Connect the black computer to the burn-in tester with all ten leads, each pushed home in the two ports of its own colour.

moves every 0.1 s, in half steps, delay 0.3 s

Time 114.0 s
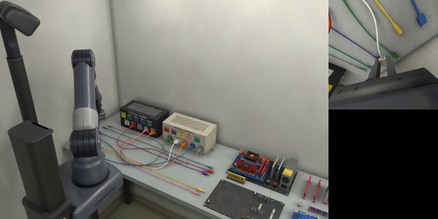C528 R399743641489597523409500458019e412615580

R551500514500538500500
R551498514500538500500
R550498516501538498500
R551498514501538498500
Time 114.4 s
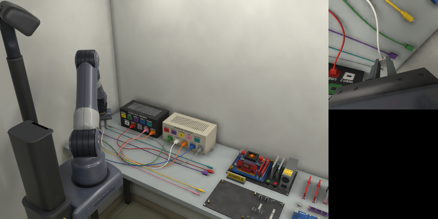C528 R408743644495597525402500483019e415616581

R551498514500538500500
R551498514500538500500
R548498515500538500500
R548500515500538500500
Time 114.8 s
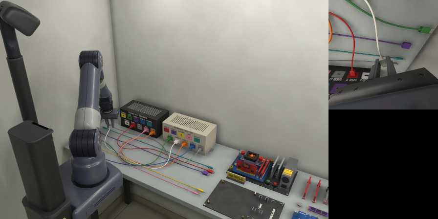C528 R419743648503597526401500512019e418618583

R546508518501538498500
R540514519501536498500
R525514514500522500500
R513512509
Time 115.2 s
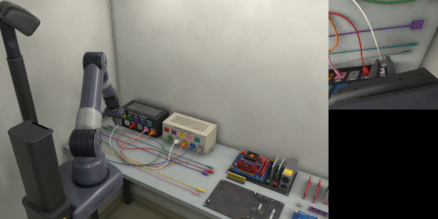C528 R430743652510597523408500540019e422620585

hold
hold
hold
hold
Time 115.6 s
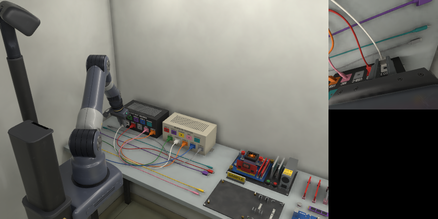C528 R436746655514597521416500555019e424624588

R502498501
R503498502
R505498503
R506498506503498499500
R507498507
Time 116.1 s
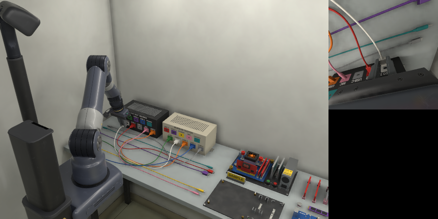C528 R436746656514597521416500555019e424625589

R509498508500500500500
R510498514
R512498518
R513498520
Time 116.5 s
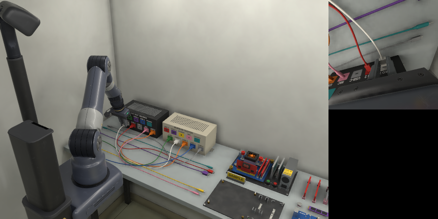C528 R437746657514597522416500554019e425626589

R516498523
hold
hold
R508498510
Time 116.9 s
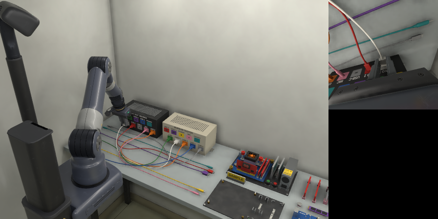C528 R438746658513597520416501554019e426627590

R502498504
R500498500
R498498496
hold
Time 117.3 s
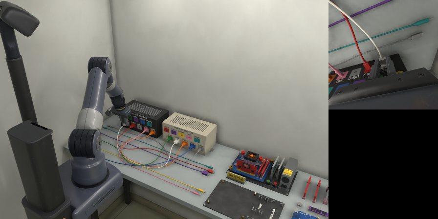C528 R438746659513597520416500554019e426627590

hold
hold
hold
R499498494500500500510
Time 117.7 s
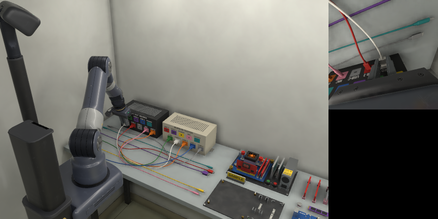C528 R438746659514597522416500554019e425626589

R499498494500500500508
hold
hold
R499492497
R499484494
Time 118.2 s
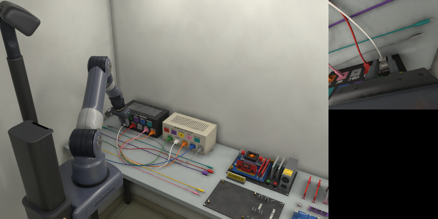C528 R438746658514597522416500554027e425626589

R495478492500492500500
R494474494500478500500
R492476495502468501500
R489478495502464501500
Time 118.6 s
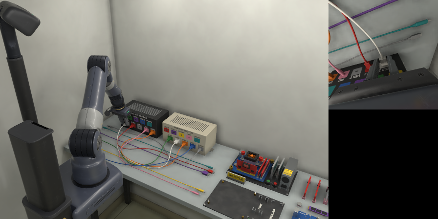C528 R437744658514597522415500552027e425624588

R487480498500464500492
R484484499500464500500
R482486502500464500500
R481490504500464500500
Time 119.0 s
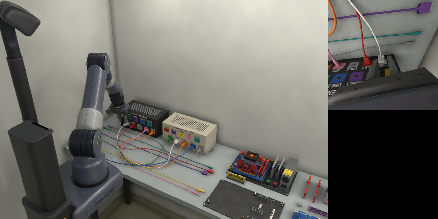C528 R435739657508596525405500532027e425621585

R477494506500466500500
R477496506500466500500
R478498507500464500500
R480498508500464500500
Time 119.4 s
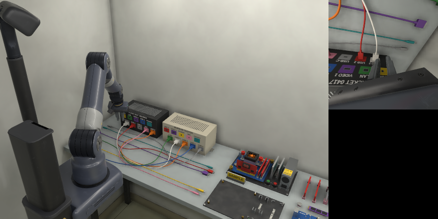C528 R430737659501597526400500502019e425620584

R480498508500466500500
R478498507500466500500
R478500507500464500500
R480500506499464502500
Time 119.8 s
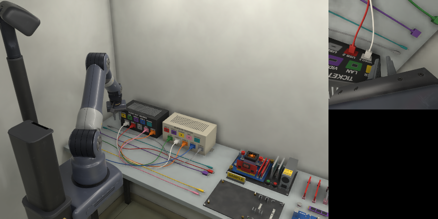C528 R425737661494597525403501476019e425621585

R480500508502464501500
R480500508502466501500
R480502508500466500500
R481504507500464500500
